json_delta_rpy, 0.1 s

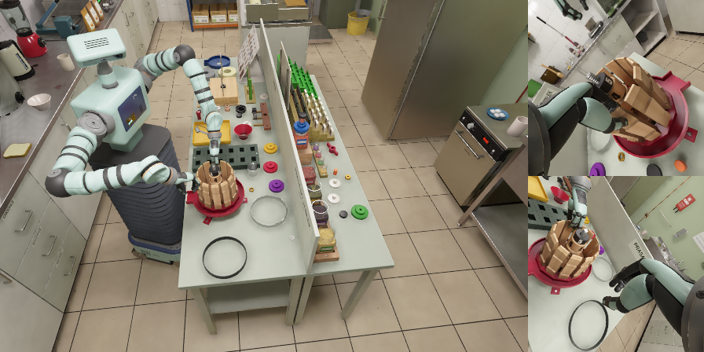R 490 -339 343, 1 0 -100, 71 71 1, 19, tips 12 24 104, 17 55 105, 3 55 105. L 473 -56 211, -1 -3 -100, -41 91 -2, 6, tips 12 -29 105, 17 -46 106, 3 -48 105. Base. Camera 937 -976 1221, -16 65 -74, 97 24 0

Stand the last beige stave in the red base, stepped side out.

{"left": {"grip": 0.00, "thumb": {"thumb_x": -1.0, "thumb_y": 7.0, "thumb_z": 2.0}, "index": {"index_x": 0.0, "index_y": -5.0, "index_z": 2.0}, "middle": {"middle_x": -0.7, "middle_y": -2.5, "middle_z": 0.5}}}
